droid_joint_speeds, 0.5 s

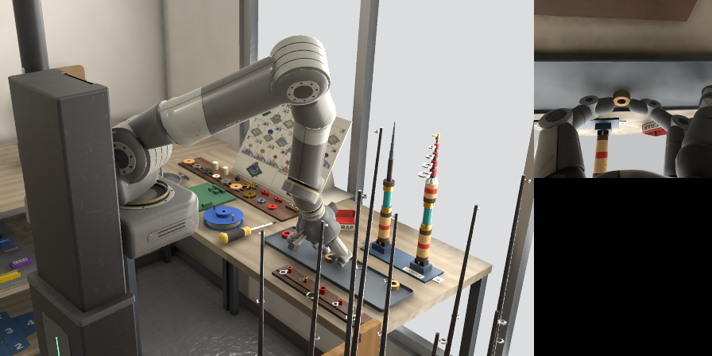R joints 64 56 42 129 -148 27 6, 536 -151 19, 46 2 -89, 9 99 7, 21, tips 0 -25 158, 30 125 157, 0 19 160, -30 124 157. Torso joints 794. Base. Camera -603 -1043 856, 65 65 -39, 71 -70 1

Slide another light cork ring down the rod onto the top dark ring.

[0.00, -0.12, 0.02, 0.04, 0.11, -0.07, 0.00, 0.96, 0.000, 0.006, -0.001, 0.000, -0.022, 0.017, 0.000, -0.007, -0.002, 0.000, -0.026, 0.021, 0.000, 0.000, 0.000, 0.000]
